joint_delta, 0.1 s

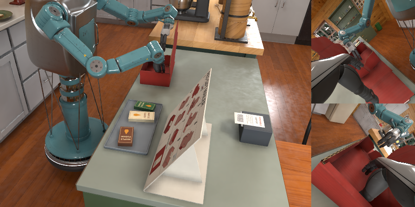R joints 57 14 -38 75 65 -80 -61, 566 -50 24, 18 3 -98, -5 100 2, 75, tips 15 2 124, 21 91 125, 4 92 125. L joints 55 36 -28 82 90 -90 -60, 530 207 85, 1 -15 -99, -5 99 -15, 93, tips 15 8 124, 21 -100 126, 4 -101 125. Torso joints 261. Base. Camera 795 -1365 739, -15 82 -56, 98 21 4

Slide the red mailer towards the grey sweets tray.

R500500500500500500500501t500500500i500499501m500499500 L500500500500500500501501t500500500i500500500m500500500 B500492500
